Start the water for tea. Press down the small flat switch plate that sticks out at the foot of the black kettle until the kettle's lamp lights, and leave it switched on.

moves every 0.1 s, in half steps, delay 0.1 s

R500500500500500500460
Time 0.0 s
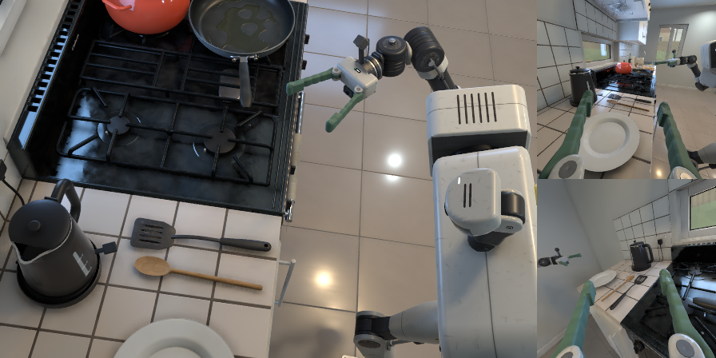C558 R546758458421507439440511579124e659804493 L504759294482507598598514517124e594738191

R487502499502500498460
R467504497503502495460
R441506492505506493500
R421508484506508491460
R412510471508508490460
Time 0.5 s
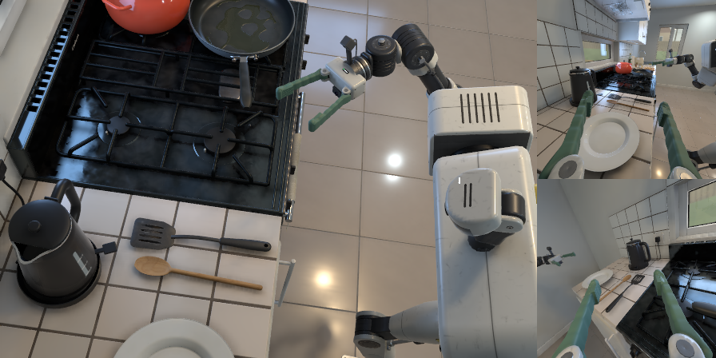C558 R536759457420512441442511581097e654801498 L504759294482507598598514517124e594738191

R412512461508508490460
R418514458508508488460
R428514460506508491460e422456537
R439512460507508493460e424462526
R445512460507506493468
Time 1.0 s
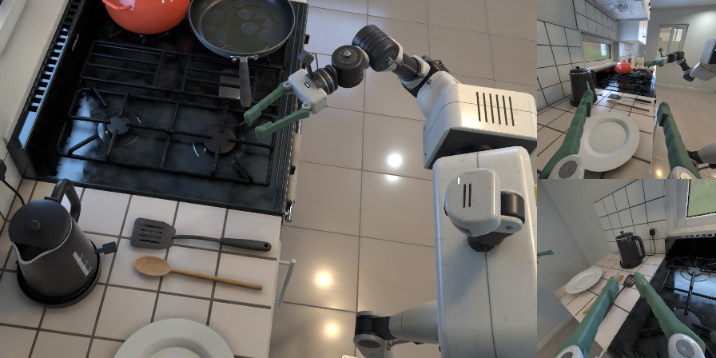C558 R514762446418524448449511585025e633788512 L504759294482507598598514517124e594738191

R447512462505506493500
R452514463505506493500
R451514461505506493500
R448514456506506491500e394506471
R443518451506506491500e385510456
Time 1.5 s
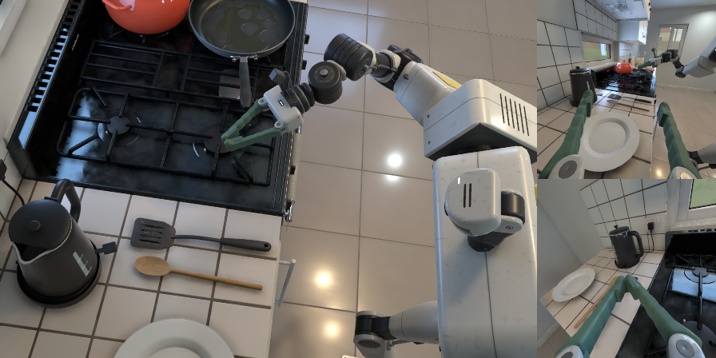C558 R499766436417532454454510588000e611782514 L504759294482507598598514517124e594738191

R438520445506506491500e388502452
R430526439508508488500e382496441
R427530433510508488500e380484435
R424534430510508488500e395464444
R425538432509510486500e402460441
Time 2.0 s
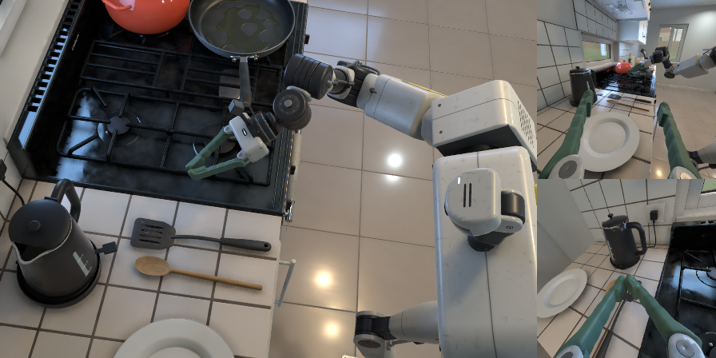C558 R478774417419546463462507592000e574780496 L504759294482507598598514517124e594739191

R425542436509510486500e411476426
R425548436510508488500
R426554440510508488500
R430558447508510488500
R438558458508510488500
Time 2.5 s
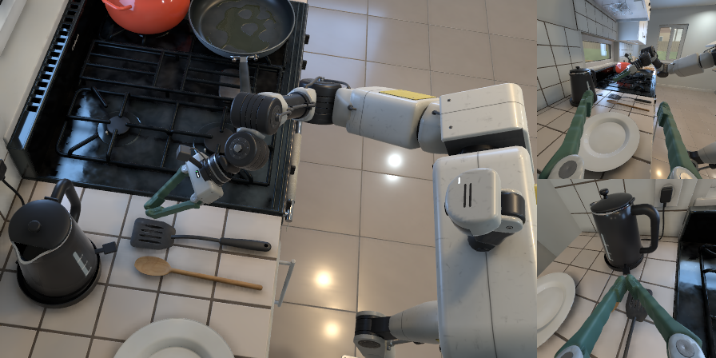C558 R460786401423557473469503595000e557776479 L504759294482507598598514517124e594738191

R448554468506508491500
R459546478505506493500
R471538488503504495500
R480528494502502498500
R487520499500502498500
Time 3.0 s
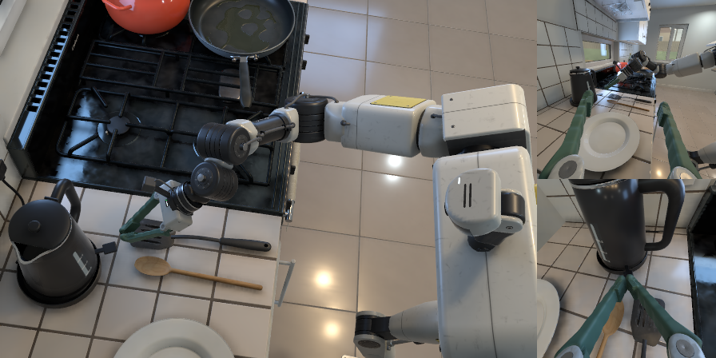C558 R447799394426565481475500597000e548776464 L504759294482507598598514517124e594738191

R494510499
R498502500500500500500
hold
hold
R487502497
R472508492
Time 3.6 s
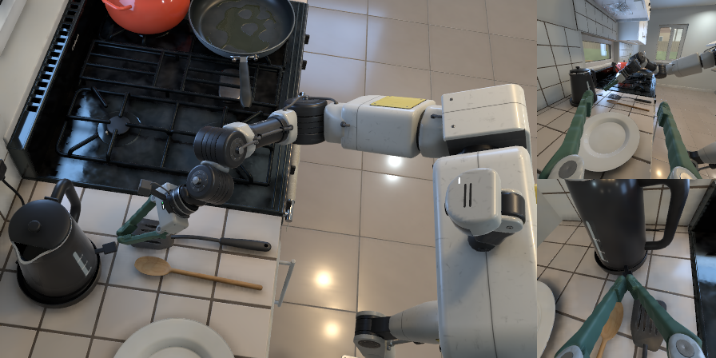C558 R446800394426565481475500597000e548776464 L504759294482507598598514517124e594738191

R463514487
R461518490
R470522494
R485522497
R496520499
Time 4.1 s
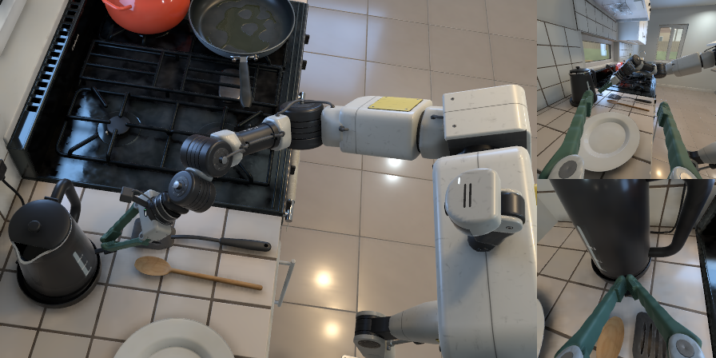C558 R437805392427565481475500597000e546774459 L504759294482507598598514517124e594738191

R498516500
R500516500
R500516500
R502518500
R500514500
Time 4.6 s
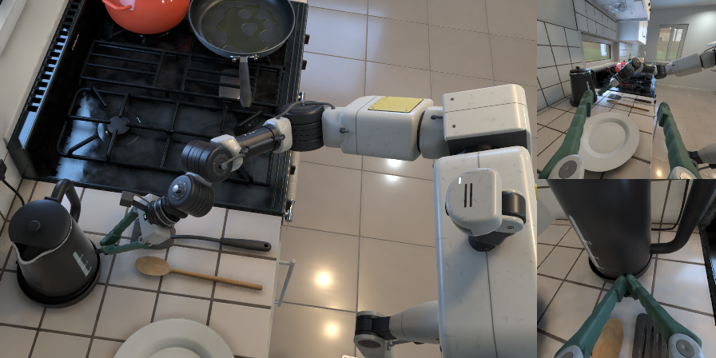C558 R437809391426565481475500597000e547776460 L504759294482507598598514517124e594738191

R500504500
R500504500
hold
hold
R504490501
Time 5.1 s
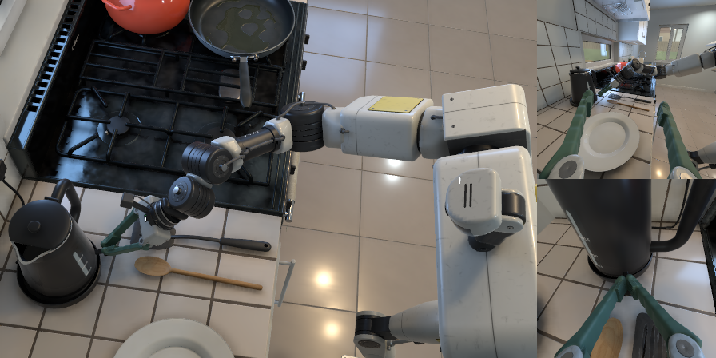C558 R437810391426565481475500597000e547776460 L504759294482507598598514517124e594738191

R509474504500500500540
R518452507500500500540
R530440508502500500540
R541432510500500500540
R548432515500500500540
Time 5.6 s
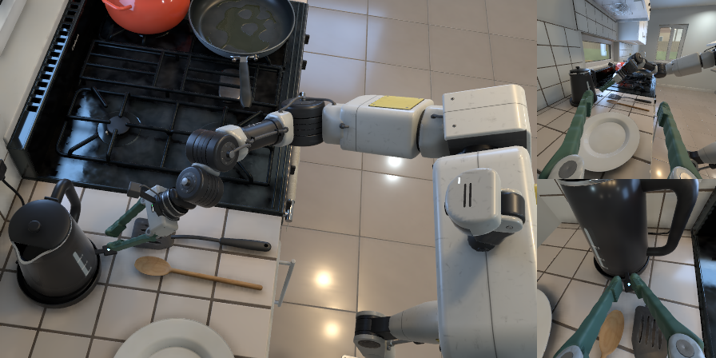C558 R444797393426564481475500597031e546773462 L504759294482507598598514517124e594738191

R551434518500500498540
R553436518500500498540e490454522
R550446514502500498540e491434535
R546454515502500498540e494426538
R535466511500500498536e498436531
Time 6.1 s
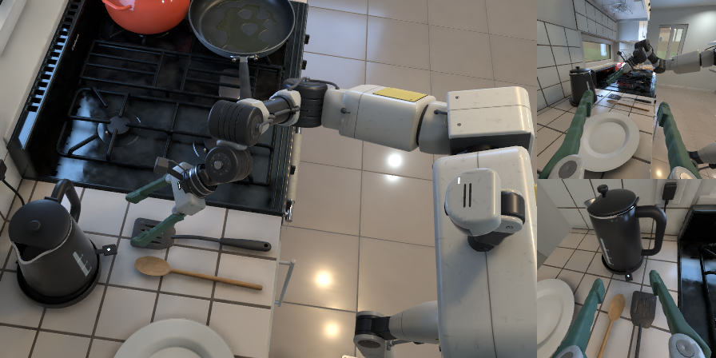C558 R456782397426564481475500597096e545764468 L504759294482507598598514517124e594739191

R524478509e501452522
R513488505e500470512
R504498501
hold
hold
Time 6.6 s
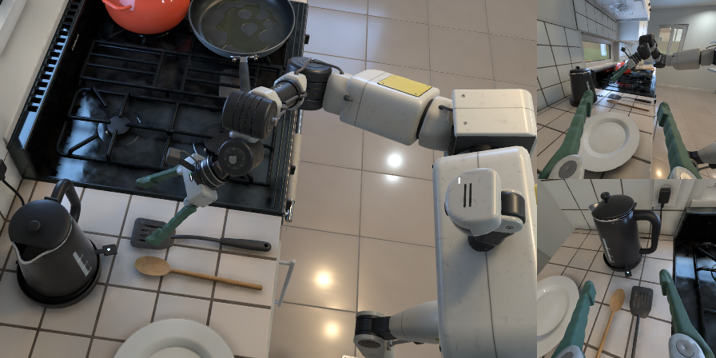C558 R461778399426565481475500597124e546754474 L504759294482507598598514517124e594739191

hold
hold
hold
hold
hold
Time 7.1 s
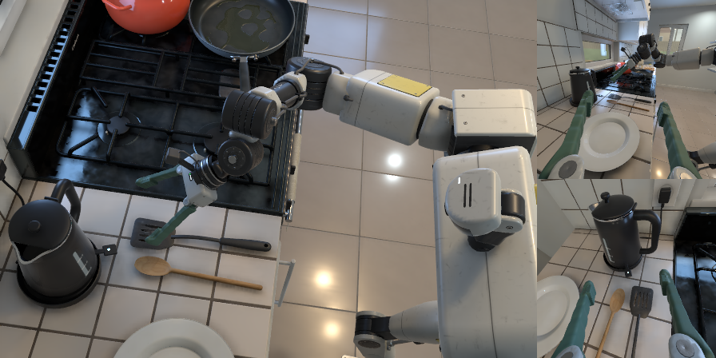C558 R461778399426565481475500597124e546754474 L504759294482507598598514517124e594738191

hold
hold
hold
hold
hold
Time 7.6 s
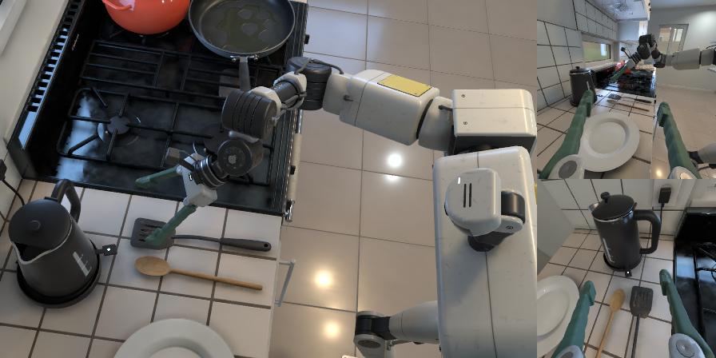C558 R461778399426565481475500597124e546754474 L504759294482507598598514517124e594738191

done
